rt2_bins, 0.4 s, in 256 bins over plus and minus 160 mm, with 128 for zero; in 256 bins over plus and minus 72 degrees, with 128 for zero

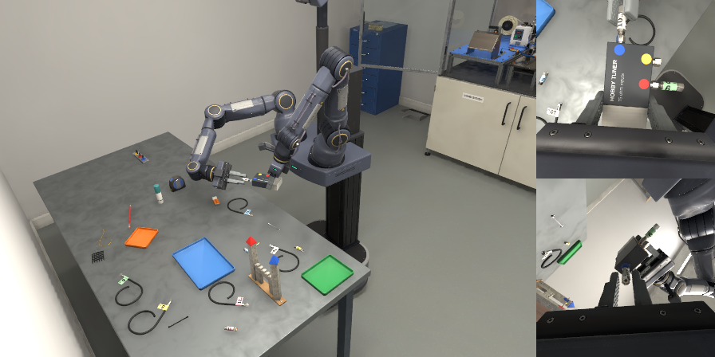R 457 99 180, -62 78 -4, -60 -45 66, 19. L 368 185 176, 24 -28 -93, -78 -63 -1, 60. Base. Camera 1006 1360 1070, -39 -74 -55, -86 51 -8

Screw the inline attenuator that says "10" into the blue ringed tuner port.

0 128 128 128 185 66 113 212 128 128 128 128 128 128 140 128 128 128
